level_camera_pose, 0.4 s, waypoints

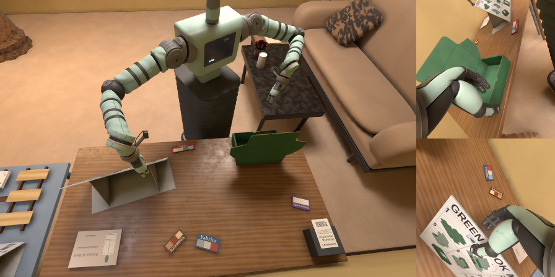R -257 736 341, -17 88 44, 39 47 -79, 43, tips 13 12 104, 18 67 105, 4 67 105. L 364 791 766, 0 100 -1, 53 1 85, 35, tips 13 -15 104, 18 -63 105, 4 -63 105. Base. Camera 1769, 1 84 54, 100 -2 0
R436684335483588544539547421043t500500500i500500500m500500500 L591698441500600499553501585035t500500500i500500500m500500500 B500500500

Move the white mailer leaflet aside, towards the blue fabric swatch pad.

R410678320484587547528550418043 Li500501500
